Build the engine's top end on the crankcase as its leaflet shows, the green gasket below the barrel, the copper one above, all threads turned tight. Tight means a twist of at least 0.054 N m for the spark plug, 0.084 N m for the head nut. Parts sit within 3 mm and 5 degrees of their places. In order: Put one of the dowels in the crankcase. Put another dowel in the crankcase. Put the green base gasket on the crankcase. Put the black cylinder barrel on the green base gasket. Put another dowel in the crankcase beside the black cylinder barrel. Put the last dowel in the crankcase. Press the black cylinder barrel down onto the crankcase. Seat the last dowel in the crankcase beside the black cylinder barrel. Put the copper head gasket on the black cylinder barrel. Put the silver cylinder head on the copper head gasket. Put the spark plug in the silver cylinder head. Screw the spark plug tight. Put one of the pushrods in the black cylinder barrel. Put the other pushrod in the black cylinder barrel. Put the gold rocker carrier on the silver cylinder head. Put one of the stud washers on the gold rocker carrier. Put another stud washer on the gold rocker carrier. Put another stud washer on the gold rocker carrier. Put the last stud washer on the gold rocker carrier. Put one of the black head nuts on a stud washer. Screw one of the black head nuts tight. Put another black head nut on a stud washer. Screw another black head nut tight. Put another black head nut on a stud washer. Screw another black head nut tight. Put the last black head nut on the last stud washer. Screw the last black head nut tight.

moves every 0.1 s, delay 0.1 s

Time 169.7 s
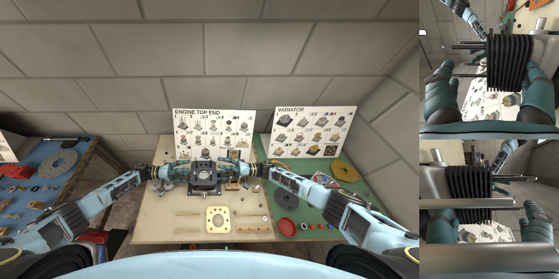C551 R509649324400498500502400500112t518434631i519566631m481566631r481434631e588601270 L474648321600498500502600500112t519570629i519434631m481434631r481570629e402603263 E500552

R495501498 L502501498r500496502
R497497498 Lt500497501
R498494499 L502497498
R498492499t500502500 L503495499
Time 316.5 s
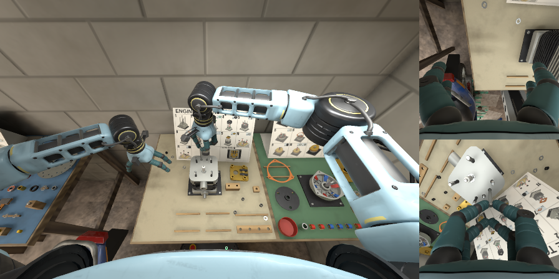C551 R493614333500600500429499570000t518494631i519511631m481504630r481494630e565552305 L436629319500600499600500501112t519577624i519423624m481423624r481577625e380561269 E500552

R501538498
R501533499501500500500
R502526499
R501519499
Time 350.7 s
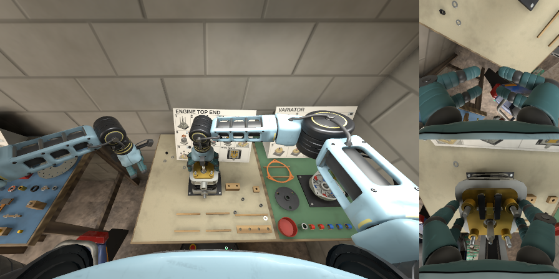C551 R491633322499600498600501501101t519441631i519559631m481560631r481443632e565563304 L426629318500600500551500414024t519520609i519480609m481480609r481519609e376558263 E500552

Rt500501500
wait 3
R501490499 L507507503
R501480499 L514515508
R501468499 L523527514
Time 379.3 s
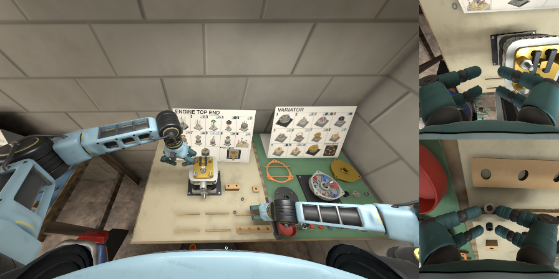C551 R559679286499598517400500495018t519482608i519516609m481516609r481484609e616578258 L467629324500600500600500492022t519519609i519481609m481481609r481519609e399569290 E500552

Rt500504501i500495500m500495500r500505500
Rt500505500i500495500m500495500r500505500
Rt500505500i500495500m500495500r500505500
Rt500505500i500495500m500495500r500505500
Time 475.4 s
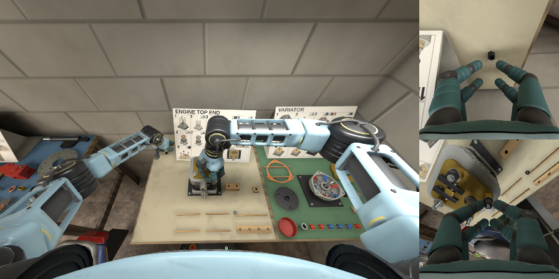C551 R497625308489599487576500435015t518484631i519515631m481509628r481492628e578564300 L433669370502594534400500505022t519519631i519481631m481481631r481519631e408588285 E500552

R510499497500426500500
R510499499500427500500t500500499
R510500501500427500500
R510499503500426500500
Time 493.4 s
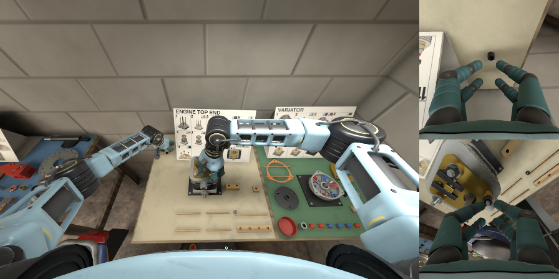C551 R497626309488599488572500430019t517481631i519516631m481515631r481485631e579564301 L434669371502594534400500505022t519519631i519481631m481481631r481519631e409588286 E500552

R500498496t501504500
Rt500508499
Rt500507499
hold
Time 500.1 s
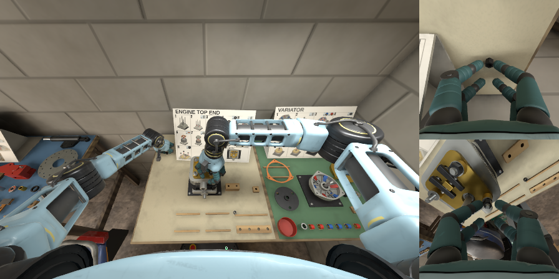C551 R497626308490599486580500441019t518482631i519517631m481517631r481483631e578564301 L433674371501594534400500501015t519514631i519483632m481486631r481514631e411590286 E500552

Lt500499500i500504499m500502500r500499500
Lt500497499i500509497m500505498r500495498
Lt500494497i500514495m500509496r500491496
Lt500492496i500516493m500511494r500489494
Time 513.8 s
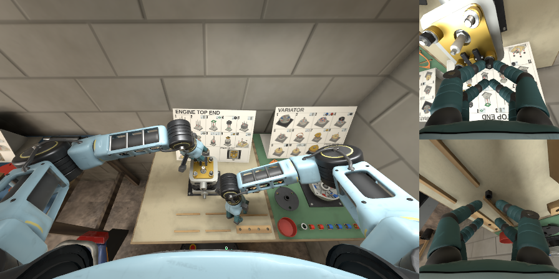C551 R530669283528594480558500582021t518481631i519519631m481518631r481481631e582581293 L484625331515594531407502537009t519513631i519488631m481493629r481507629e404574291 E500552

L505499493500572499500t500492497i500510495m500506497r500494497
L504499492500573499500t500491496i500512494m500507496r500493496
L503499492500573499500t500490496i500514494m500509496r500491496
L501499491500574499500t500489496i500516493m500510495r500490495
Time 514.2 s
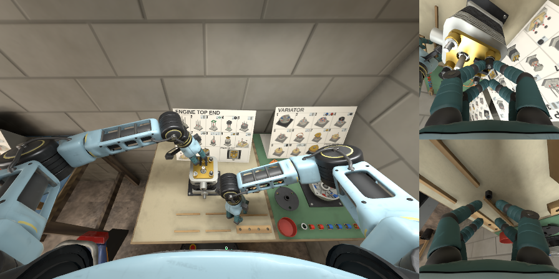C551 R530669283528594480558500582021t518481631i519519631m481518631r481481631e582581293 L487625329531594511461503592008t519512630i519488630m481494628r481506628e401571290 E500552

L499499491500574498500t500489495i500517492m500511494r500489494
L498499491500574498500
L497499492500574499500
L495499493500574499500
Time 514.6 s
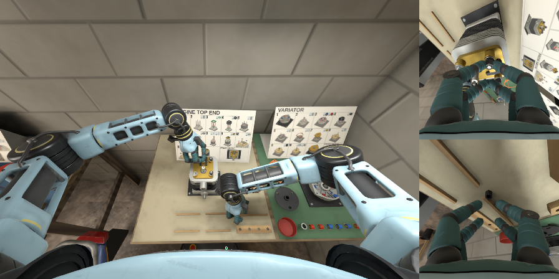C551 R530669283528594480558500582021t518481631i519519631m481518631r481481631e582581293 L487625326530594483542503591007t518512630i519488630m481494628r481506628e406570294 E500552

L494498494500574500500
L493499495500574500500
L493499497500574500500
L492499499500574499500
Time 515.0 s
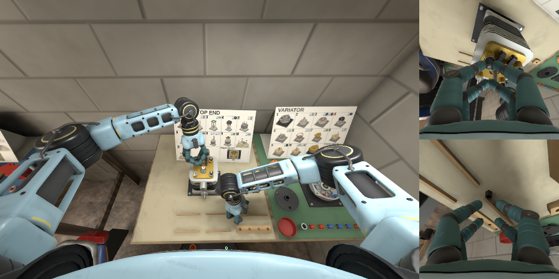C551 R530669283528594480558500582021t518481631i519519631m481518631r481481631e582581293 L484625323508594466596503529007t519512630i519488630m481494628r481506628e417568299 E500552

L495498499500548500500t500494498i500509496m500505497r500495497
L500499499501502500500t500501500i500501500m500499500r500499500
L505499498501459500500t500502500i500498500m500498500r500502500
L507499499501434500500t500503500i500498500m500498500r500503500
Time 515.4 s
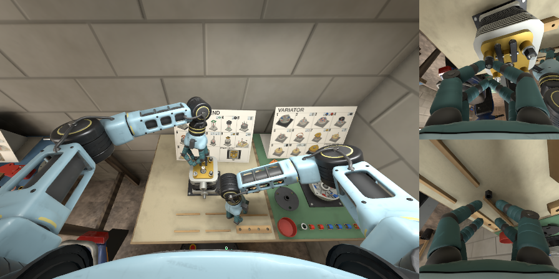C551 R530669283528594480558500582021t518481631i519519631m481518631r481481631e581581293 L482625323489594467596502473009t519512630i519487630m481494628r481506628e423566301 E500552

L507499500500425500500
L507499502499422500500m500499500
L506500504499422500500
L505500506499421500500m500498500r500502500e466502483
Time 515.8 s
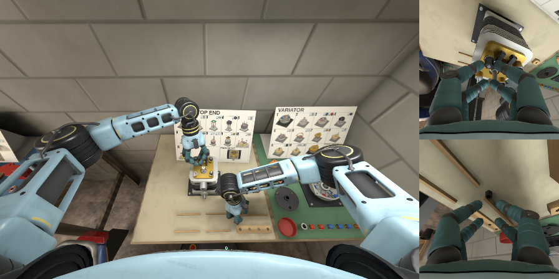C551 R530669283528594480558500582021t518481631i519519631m481518631r481481631e582581293 L485625324514594470587502549014t519515630i519485631m481492628r481509628e414569298 E500552

L504499506500422500500t500501501m500495502r500505502
L502499506500422499500i500499500m500494502r500506502
L500499506500422499500m500494502r500505502
L499499506500421499500t500501500
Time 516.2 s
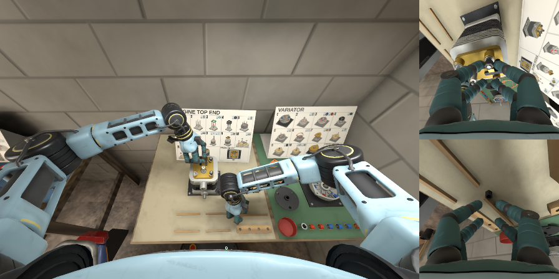C551 R530669283528594480558500582021t518481631i519519631m481518631r481481631e582581293 L487625327532594493516502599015t519516631i519484630m481488629r481512629e403569292 E500552

L497499506500421499500r500502501
L496499506500421499500m500498501r500502501
L495499505500422499500t500496500i500504501m500503501r500497501
L494499503501422499500
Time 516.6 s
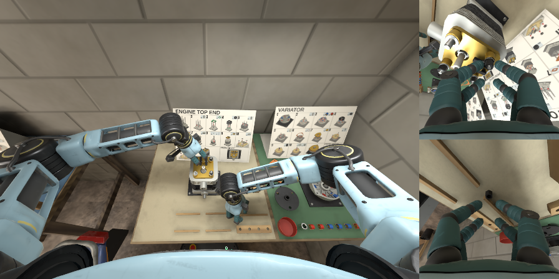C551 R530669283528594480558500582021t518481631i519519631m481518631r481481631e582581293 L486625330526594521433502575017t519517631i519484631m481484630r481516630e401571290 E500552

L496499501501448500500t500496500m500505500r500496500
L500499499501495500500t500499500i500503500m500503500
L504499497500539500500t500496498i500507497m500507497r500493497e488490496
L506499496500565500500t500491496i500514493m500513494r500487494e482485494
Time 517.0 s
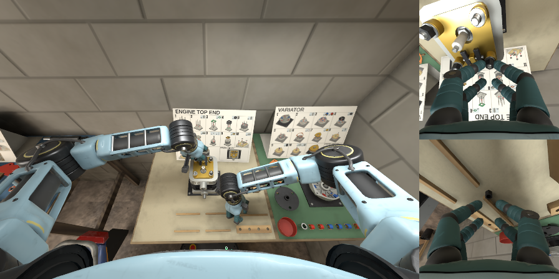C551 R530669283528594480558500582021t518481631i519519631m481518631r481481631e581581293 L484625331510594532403503523011t519514631i519487632m481488631r481512631e405574292 E500552

L506499494500574499500t500487494i500518490m500517491r500483491
L505499493500577499500i500517491m500513493r500487493
L504499492500578499500i500518492m500512494r500488494
L502498491500579499500
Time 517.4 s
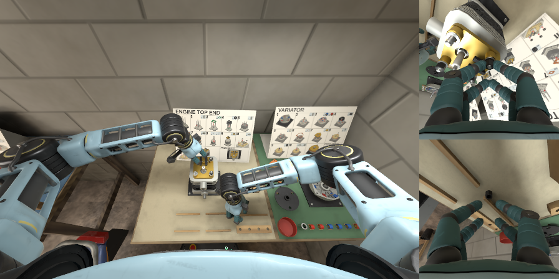C551 R530669283528594480558500582021t518481631i519519631m481518631r481481631e582581293 L486625329529594516446503584008t519513630i519489630m481494628r481506628e401570290 E500552

L501498491500579498500
L499498491500579498500
L497499491500579498500
L496499492500579499500
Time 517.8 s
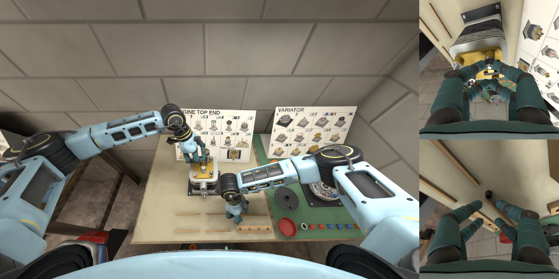C551 R530669283528594480558500582021t518481631i519519631m481518631r481481631e582581293 L487625326531594486532503595008t519512630i519488631m481495628r481506628e405569293 E500552

L495498493500578499500
L494498495500578499500
L493499496500579500500
L492499498501579500500
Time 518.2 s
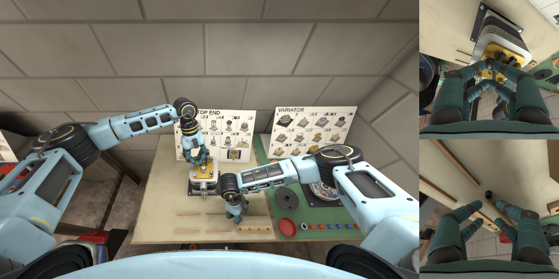C551 R530669283528594480558500582021t518481631i519519631m481518631r481481631e582581293 L484625323510594467594502534008t519512630i519488631m481495628r481506628e416568299 E500552

Lt500494498i500510496m500506497r500494497
L500498498500507500500t500501500i500501500m500500499r500501500
L504499498500464500500t500502500i500498500m500498500r500502500
L506499499500439500500t500503500i500498500m500497500r500503500
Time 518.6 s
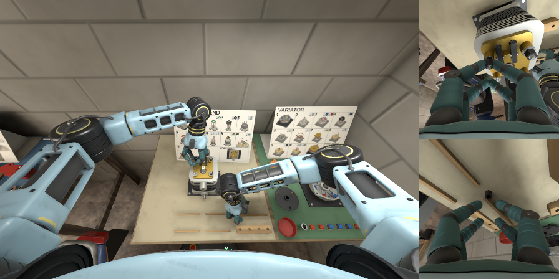C551 R530669283528594480558500582021t518481631i519519631m481518631r481481631e581581293 L482625323489594467596502473009t519512630i519487631m481494628r481506628e423566301 E500552

L507500500500430501500t500503500i500499499
L507500502500427500500
L506500503500427500500
L505499504500426500500t500499500
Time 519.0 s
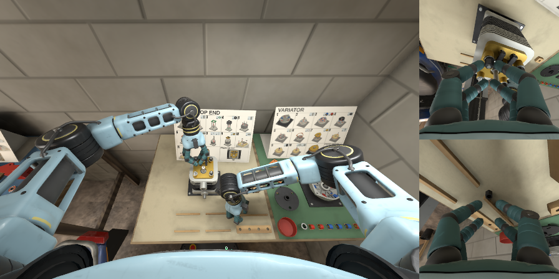C551 R530669283528594480558500582021t518481631i519519631m481518631r481481631e582581293 L485625324513594469590502544015t519516630i519485631m481491628r481509628e415568298 E500552

L504499505499426500500t500499500i500499500m500497501r500503501
L503499506499426499500t500500501i500498500m500494502r500505502e473499485
L501499507500427499500t500501501m500494502r500506502
L500499506500427499500
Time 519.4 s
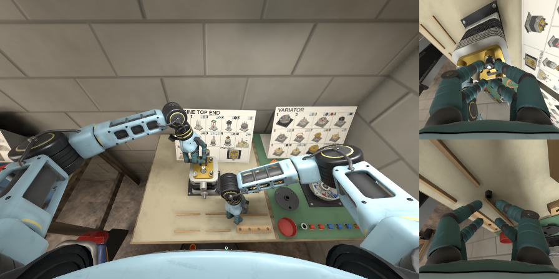C551 R530669283528594480558500582021t518481631i519519631m481518631r481481631e582581293 L487625326532594489527502596015t519515630i519484631m481489629r481511629e404569293 E500552

L498499506500427499500t500501500m500497501r500503501
L497499505500426499500m500498501r500502501
L496499505500426499500t500495500i500505500m500503501r500497501
L495499504500426500500t500496500
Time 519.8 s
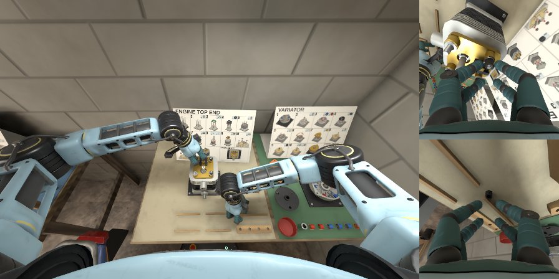C551 R530669283528594480558500582021t518481631i519519631m481518631r481481631e582581293 L486625329530594516447502585017t519516631i519483631m481485631r481515630e400569290 E500552

L496499503500438500500t500496500m500505500r500496500
L497499501501461500500t500499500i500501500m500501500r500499500
L499499500501481500500t500495498i500508497m500507497r500493497
Lt500490495i500514493m500514493r500486493
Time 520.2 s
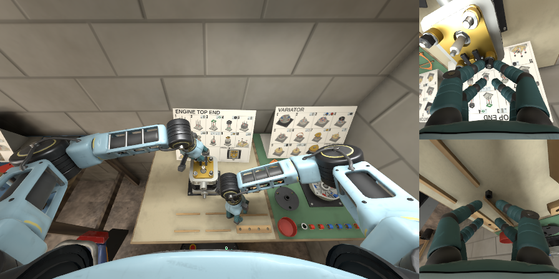C551 R530669283528594480558500582021t518481631i519519631m481518631r481481631e582581293 L484625331512594532405503530011t519514631i519486631m481488631r481512631e404573292 E500552

Lt500489495i500516493m500515493r500485493
Lt500494498i500508497m500505498r500495498
L500499498500504500500t500496499i500506498m500501500r500499500
L502499497500524500500
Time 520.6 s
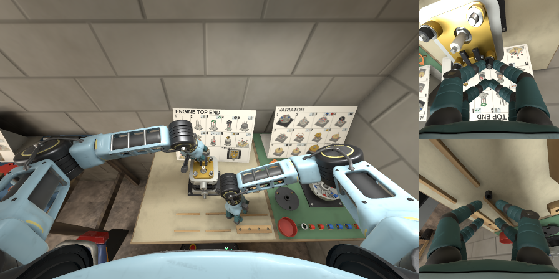C551 R530669283528594480558500582021t518481631i519519631m481518631r481481631e582581293 L484625331511594533403502524008t519512630i519488630m481494628r481506628e405573292 E500552

L504500496499546500500e486489495
L506500495500563500500m500502499e485487495
L505499494500570499500t500493497i500508496m500504498r500496498
L505499492500573499500t500492497i500510496m500506497r500494497
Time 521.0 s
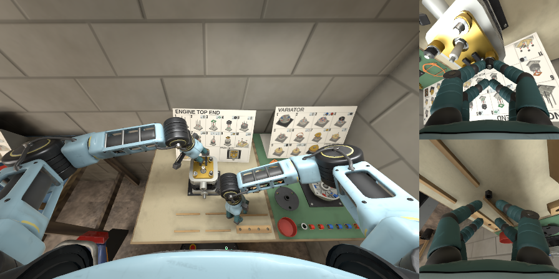C551 R530669283528594480558500582021t518481631i519519631m481518631r481481631e582581293 L485625330522594525420502561009t519513631i519488631m481493629r481507629e402571291 E500552

L503499492500573499500t500491496i500512495m500507496r500492496
L502499491500573499500t500490496i500514494m500509496r500491496
L500499491500574499500t500489496i500516493m500510495r500490495
L499499491500574499500t500489495i500517492m500511494r500489494
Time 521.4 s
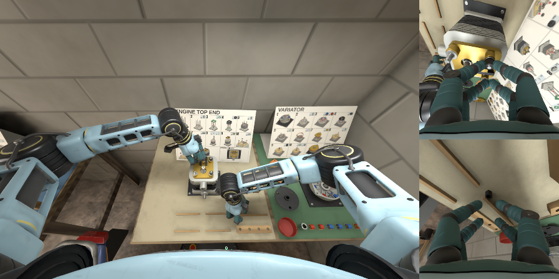C551 R530669283528594480558500582021t518481631i519519631m481518631r481481631e582581293 L487625328533594501491503600008t519512630i519488630m481494628r481506628e401568291 E500552

L497499492500574499500
L496499492500574499500
L494499493500574499500
L493499495500574499500
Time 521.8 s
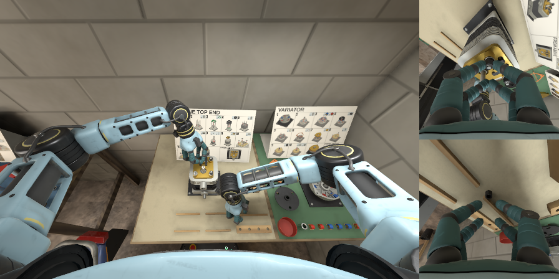C551 R530669283528594480558500582021t518481631i519519631m481518631r481481631e582581293 L486625325523594475568503573008t519512630i519488630m481495628r481506628e410568296 E500552

L493499496500574500500
L492499498500574500500
L493499499500566500500t500492497i500513494m500508496r500492496
L498499499500525500500t500497499i500504498m500503499r500497499
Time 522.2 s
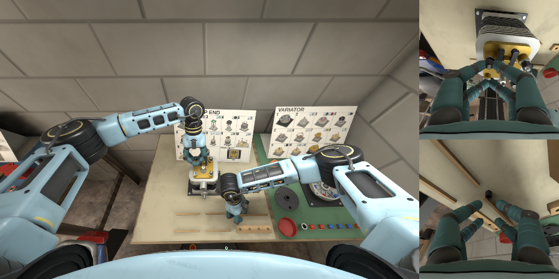C551 R530669283528594480558500582021t518481631i519519631m481518631r481481631e582581293 L483625323497594466600502498008t519512630i519488630m481495628r481506628e420566301 E500552

L503499499500479500500t500501500i500499500m500499500r500501500
L506499499500444500500t500504500i500497500m500497500r500503500
L507499500500428500500
L507499501500423500500t500502500
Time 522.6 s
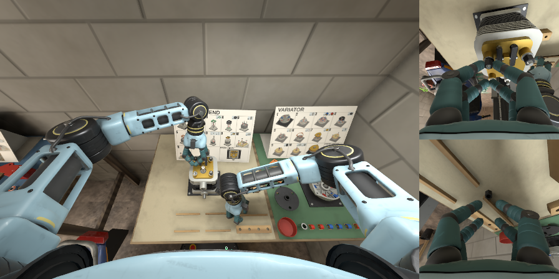C551 R530669283528594480558500582021t518481631i519519631m481518631r481481631e582581293 L483625323497594466600502497012t519513630i519485631m481493629r481508629e421566301 E500552

L506499503500422500500
L506499504500422500500t500499500e465502483
L504500506499422500500t500500501m500496501r500504501
L503499506499421499500t500501501i500499500m500494502r500506502
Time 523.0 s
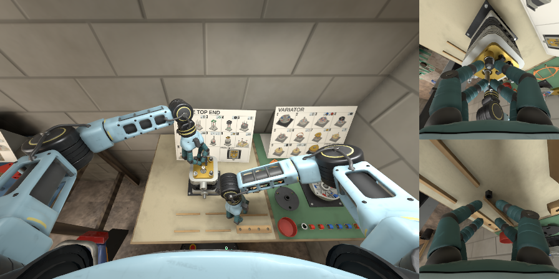C551 R530669283528594480558500582021t518481631i519519631m481518631r481481631e582581293 L486625325523594476566502575015t519515630i519484631m481491628r481509628e409568296 E500552

L501499507499421499500m500493502r500506502
L499499507500421499500t500501500r500505502
L498499506500422499500m500496501
L497499505500422499500r500502501
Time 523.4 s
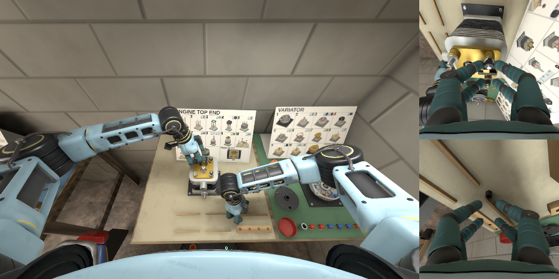C551 R530669283528594480558500582021t518481631i519519631m481518631r481481631e582581293 L487625328533594503483502598016t519516631i519484631m481485630r481515630e401568291 E500552

L496499504500422499500t500496501i500504501m500503501r500496501
L494499504500421500500t500496500
L494499503501429500500t500495500i500504500r500495500e523510511
L498499501501470500500t500500499m500505500r500496500e510502506
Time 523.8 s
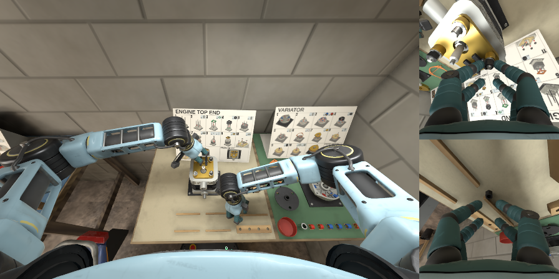C551 R530669283528594480558500582021t518481631i519519631m481518631r481481631e582581293 L485625331519594528413503549013t519514632i519485631m481486631r481514631e402571291 E500552

L503499499501518500500t500495498i500507497m500506497r500493497
L505499496500555500500t500490496i500514494m500513494r500487494
L506500494500571500500t499486494i500519491m500516491r500483491
L505499493500577499500m500513493
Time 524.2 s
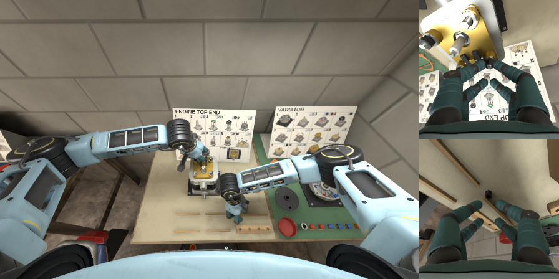C551 R530669283528594480558500582021t518481631i519519631m481518631r481481631e582581293 L485625331517594529411502545009t519513631i519488631m481492629r481507629e403571291 E500552

L505499492500578499500t500487494m500512494
L503498491500578498500t500487495
L502498491500578498500
L500499491500579498500
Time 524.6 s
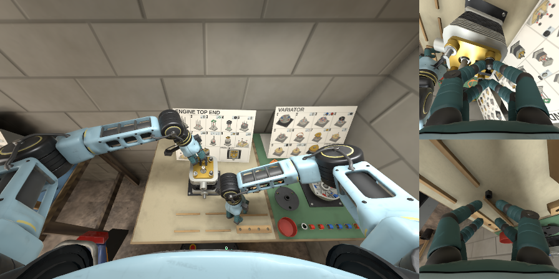C551 R530669283528594480558500582021t518481631i519519631m481518631r481481631e582581293 L487625328533594505477503597007t519512630i519488630m481494628r481505628e401568291 E500552

L498499491500579499500
L496499491500579499500
L495499492500579499500
L494499493500579499500
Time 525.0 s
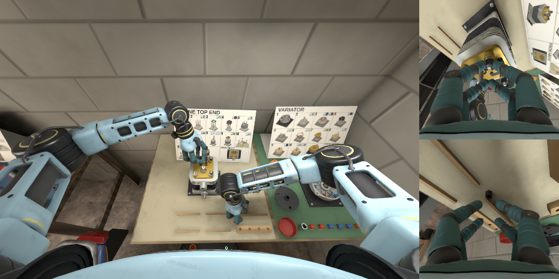C551 R530669283528594480558500582021t518481631i519519631m481518631r481481631e582581293 L486625325525594477562503579007t518512631i519488630m481494628r481505628e409568296 E500552

L493499495500579499500
L492499497500578500500
L492499499500571500500t500491496i500514494m500509496r500491495
L497499499500530500500t500497499i500505498m500503499r500497499
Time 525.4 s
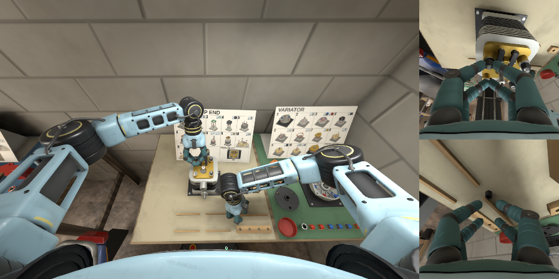C551 R530669283528594480558500582021t518481631i519519631m481518631r481481631e582581293 L483625323499594466600502501007t518512631i519488631m481494628r481505628e420566300 E500552

L502499498500484500500t500501500i500499500m500499500r500501500
L505499498501449500500t500504500i500497500m500497500r500503500e481503494
L506499499500433500500t500504500i500497500m500496500r500504500
L506499501500428500500t500503500
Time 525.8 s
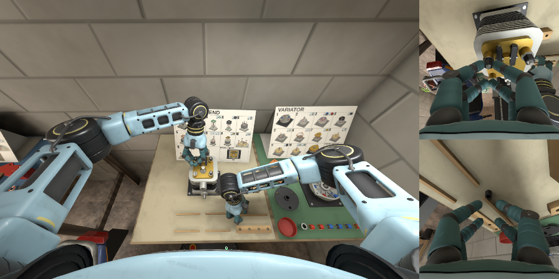C551 R530669283528594480558500582021t518481631i519519631m481518631r481481631e581581293 L483625323496594466600502494012t518513631i519485631m481492629r481507629e421566301 E500552

L507499503499427500500
L506499504500427500500i500500499m500498500r500503500
L505500505499426500500t500501500i500500499m500496501r500505501
L503500506500426500500i500499500m500495502r500506502
